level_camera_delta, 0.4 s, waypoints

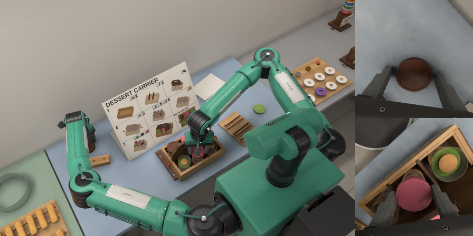R 52 1184 705, -1 100 1, -100 0 -7, 58. L -452 1265 785, 0 100 1, 46 -1 89, 73. Base. Camera 1280, -2 80 60, 100 3 0

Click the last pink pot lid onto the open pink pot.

R500509500500500499490 L500500500500500499500 B500500500
